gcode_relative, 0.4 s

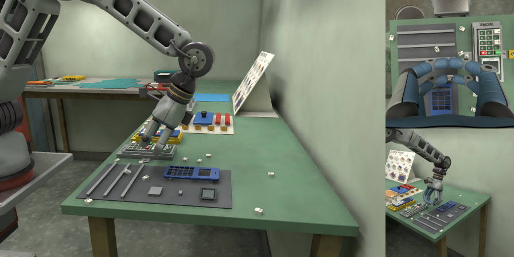R 784 -36 879, -47 0 -88, 1 100 0, 0, tips 18 -8 130, 18 5 130, -18 13 131, -18 -12 131. Base. Camera 964 -663 1141, -11 95 -31, 99 12 0

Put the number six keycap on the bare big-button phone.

G91 G1 X-58.6 Y61.0 Z-1.7 A0.2 B-0.4 C0.1 S0.0
